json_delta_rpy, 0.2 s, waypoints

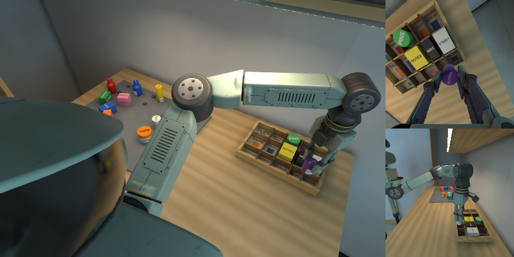R 646 -364 130, -1 1 -100, -69 -72 0, 34. Base. Camera 143 -173 677, 65 25 -71, 35 -94 0

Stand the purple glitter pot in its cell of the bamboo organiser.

{"arm": {"position": {"x": 5.6, "y": -22.4, "z": -6.0}, "rotation": {"roll": -0.5, "pitch": -0.2, "yaw": 0.5}, "grip": 0.22}, "base": {"forward": -0.2, "left": 0.0, "turn_left": 0.0}}
